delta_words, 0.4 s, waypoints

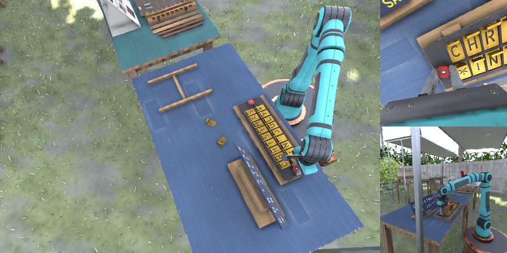R 365 1014 330, 0 100 0, -19 0 98, 28. Base. Camera 1918, -9 87 49, 99 10 0

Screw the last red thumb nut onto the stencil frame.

R right 1 cw 56 close 28 B500500500
